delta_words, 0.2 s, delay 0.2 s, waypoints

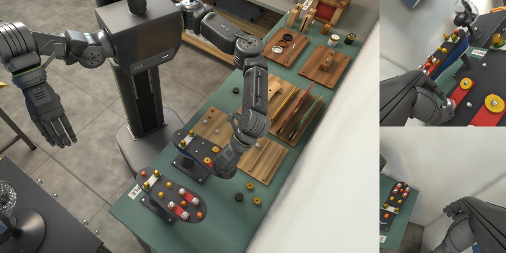R -285 539 361, 0 100 0, 52 0 -85, 81, tips 13 -10 103, 18 89 104, 3 90 105, -11 90 102, -24 88 86. L 113 816 385, 1 100 1, 75 -1 66, 7, tips 14 -25 104, 13 -52 106, 6 -37 54, -8 -35 48, -18 -34 44. Base. Camera 1015, 1 83 55, 100 -2 0

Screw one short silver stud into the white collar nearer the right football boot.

R right 0 tipaway 0 L away 2 tipnear 1 ccw 56 open 6t500504500i499495499m500500501r500500500l501500500 B500500500
